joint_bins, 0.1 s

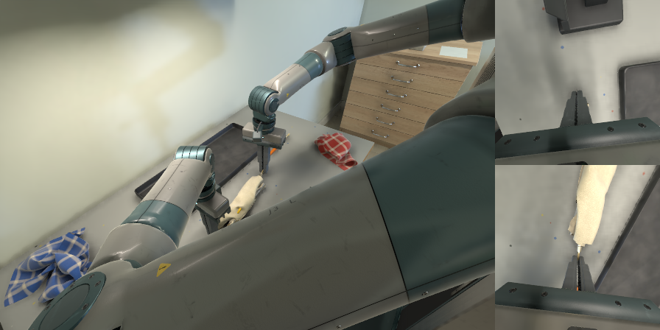R joints 68 12 -96 91 -112 80 -22, 546 28 801, 0 1 -100, 97 24 0, 4. L joints 60 54 -87 108 66 -76 -35, 519 318 795, 0 0 -100, 100 -2 0, 2. Torso joints 774. Base. Camera 194 531 1378, 48 -56 -67, -79 -61 -5

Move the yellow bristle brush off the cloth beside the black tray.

128 128 128 128 128 128 128 12 128 128 128 128 128 128 128 1 128 128 128 128
